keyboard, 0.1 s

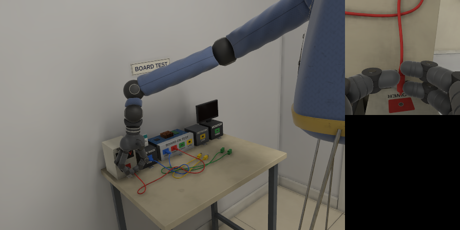R -232 545 1006, -16 98 -7, -81 -17 -56, 2, tips 0 -15 159, 15 6 161, -15 12 161. Base. Camera 585, -3 29 96, 100 10 0

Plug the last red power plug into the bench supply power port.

> a2 r1 w3 q1 x2
